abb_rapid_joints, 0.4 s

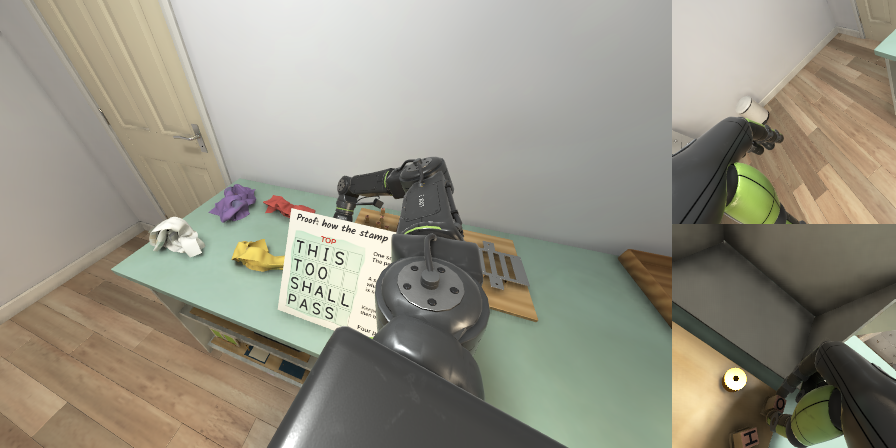R joints 81 81 -113 63 135 -83 -131, 305 -545 41, 0 -1 -100, -17 99 -1, 5, tips 15 32 125, 15 61 126, 6 43 74, -10 40 66, -21 40 59. L joints 91 52 -57 100 70 -96 41, 525 267 374, 0 0 -100, -100 0 0, 96, tips 15 12 123, 21 -106 124, 4 -106 125, -13 -107 122, -28 -104 102. Torso joints 457. Base. Head -60 40. Camera 65 -75 615, 38 -66 -65, -87 -50 0
T_ROB_R: MoveAbsJ [80.5,81.4,-112.9,63.3,135.3,-83.1,-131.3], vmax, fine, tool0;
T_ROB_R: g_MoveTo 4.7;
T_ROB_R: Set_thumb [15.1,32.3,124.7];
T_ROB_R: Set_index [15.4,60.7,126.0];
T_ROB_R: Set_middle [6.3,43.3,74.2];
T_ROB_R: Set_ring [-9.7,40.1,66.1];
T_ROB_R: Set_little [-21.4,39.5,59.3];
T_ROB_L: MoveAbsJ [90.9,52.2,-57.1,100.3,69.7,-96.4,40.6], vmax, fine, tool0;
T_ROB_L: g_MoveTo 96.0;
T_ROB_L: Set_thumb [15.1,12.0,123.1];
T_ROB_L: Set_index [21.1,-105.7,124.2];
T_ROB_L: Set_middle [4.0,-106.2,125.3];
T_ROB_L: Set_ring [-12.5,-106.9,121.5];
T_ROB_L: Set_little [-28.1,-104.4,102.2];
Set_torso [456.7];
Set_base [0.0,0.0,0.0];
Set_head [-60.3,40.2];

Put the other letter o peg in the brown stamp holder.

T_ROB_R: MoveAbsJ [80.8,81.5,-112.8,63.4,135.1,-83.3,-131.0], vmax, fine, tool0;
T_ROB_R: g_MoveTo 0.0;
T_ROB_R: Set_thumb [16.0,44.2,120.6];
T_ROB_R: Set_index [17.6,49.2,121.8];
T_ROB_R: Set_middle [6.3,43.3,71.2];
T_ROB_R: Set_ring [-9.7,40.1,63.1];
T_ROB_R: Set_little [-20.4,39.5,56.3];
Set_base [0.1,0.0,0.0];
Set_head [-60.1,40.1];
